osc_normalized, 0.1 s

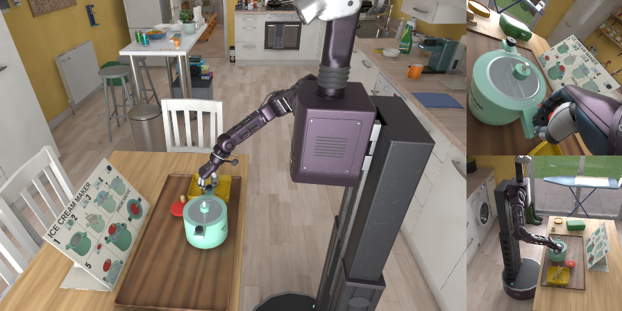R 428 -250 156, 0 0 -100, 77 63 -1, 20, tips 10 22 104, 19 54 105, 5 54 105, -9 36 47, -18 35 43. Base. Camera 164 676 956, 14 -82 -56, -99 -16 -2

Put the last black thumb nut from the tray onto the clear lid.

[0.000, 0.000, 0.000, -0.003, 0.006, -0.267, 0.87, 0.013, -0.002, -0.002, 0.000, 0.000, 0.000, 0.000, 0.000, 0.000, 0.000, 0.000, 0.000, 0.000, 0.000, 0.000, 0.000, 0.000, 0.000]
